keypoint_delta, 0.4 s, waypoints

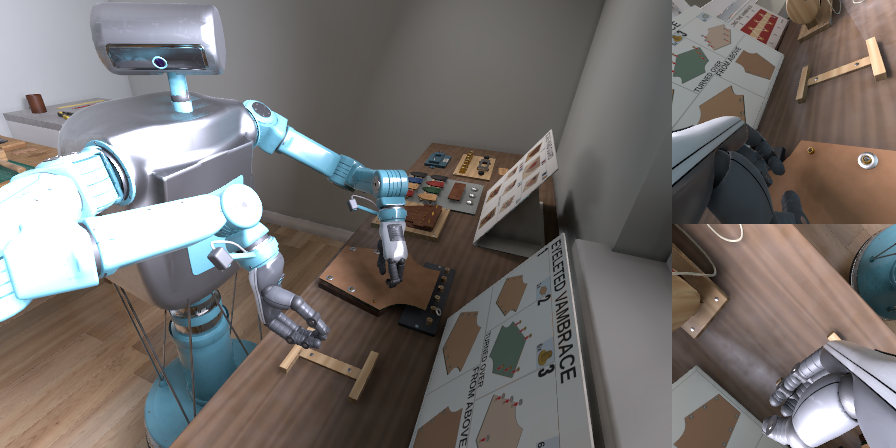R -23 408 391, 85 34 -40, -31 94 14, 12, tips 15 34 124, 21 60 125, 4 61 125. L 121 518 661, -7 100 0, -22 -2 98, 12, tips 18 -28 106, 17 -66 108, 7 -43 74. Base. Camera 569, 1 49 87, 100 -1 0

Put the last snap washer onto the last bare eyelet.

R500500500502496499499504501t500500499i500500500m500500500 L562501496506499504477498513t500499501i500500500m500500500 B500500500
